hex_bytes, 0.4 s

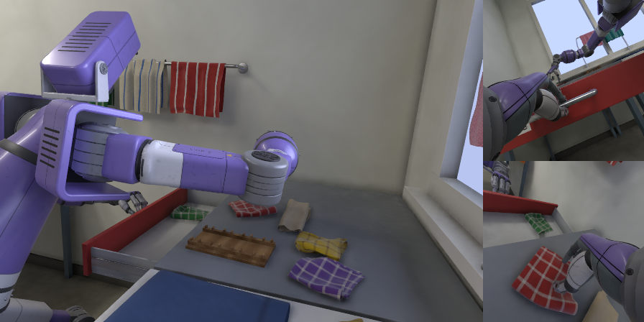R 57 331 979, 0 100 0, -32 0 95, 28, tips 15 17 124, 16 75 125, 6 44 73, -10 41 65. L -346 458 1066, 64 62 -46, -62 77 17, 0, tips 14 -44 123, 21 -55 125, 4 -50 123, -12 -48 120. Base. Camera 1157, 1 21 98, 100 -6 0

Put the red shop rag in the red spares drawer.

7FA7EB8C57ED7FA801AB57FF7CF8027FF84580280180080C800800800800800800800800800FFF800800800800800800800800800800800800800800800
